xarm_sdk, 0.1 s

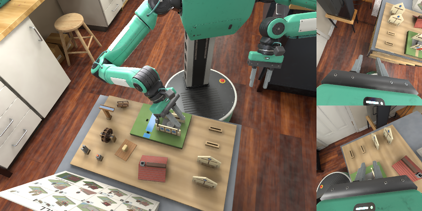R 588 -252 158, 42 48 -77, 76 -65 0, 23. L 494 77 186, 50 -18 -85, -34 -94 0, 40. Camera 987 -314 848, -57 -1 -82, 11 99 -9
right.set_servo_cartesian([588.0, -252.1, 157.7, -179.9, -39.6, 49.2])
right.set_gripper_position(177)
left.set_servo_cartesian([494.3, 76.9, 186.4, 179.8, -32.3, -19.7])
left.set_gripper_position(310)

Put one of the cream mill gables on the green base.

right.set_servo_cartesian([625.3, -218.6, 156.7, -180.0, -37.9, 53.4])
left.set_servo_cartesian([494.3, 77.1, 186.3, 179.7, -32.3, -19.7])
